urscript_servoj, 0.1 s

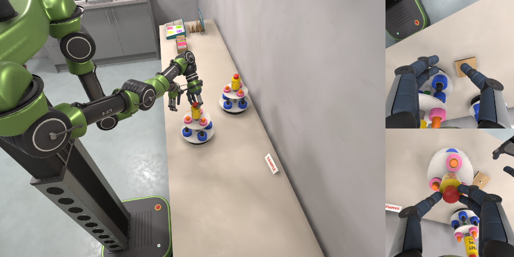R joints -54 60 29 -36 -108 -66, 511 272 247, -1 0 -100, -42 91 0, 29, tips 0 -23 145, 12 23 146, -12 23 146. L joints 24 -9 116 -25 -74 -142, 405 412 131, 0 0 -100, 47 88 0, 41, tips 0 30 146, 12 -29 147, -12 -28 146. Torso joints 780. Base. Camera 438 -641 1044, 3 68 -73, 99 -13 -7
servoj([-0.9459, 1.0435, 0.5082, -0.6252, -1.8796, -1.1540]) # right
rq_move(195) # right
set_thumb([0.000, -0.023, 0.145]) # right
set_index([0.012, 0.023, 0.146]) # right
set_middle([-0.012, 0.023, 0.146]) # right
servoj([0.4106, -0.1627, 2.0181, -0.4285, -1.2954, -2.4768]) # left
rq_move(172) # left
set_thumb([0.000, 0.030, 0.146]) # left
set_index([0.012, -0.029, 0.147]) # left
set_middle([-0.012, -0.028, 0.146]) # left
set_torso([0.780])
set_base([0.000, 0.000, 0.0000])

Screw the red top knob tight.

servoj([-0.9596, 0.9100, 0.7711, -0.7007, -1.7796, -1.5026]) # right
rq_move(196) # right
set_index([0.012, 0.022, 0.146]) # right
servoj([0.4103, -0.1633, 2.0192, -0.4288, -1.2958, -2.4766]) # left
rq_move(173) # left
set_thumb([0.000, 0.029, 0.145]) # left
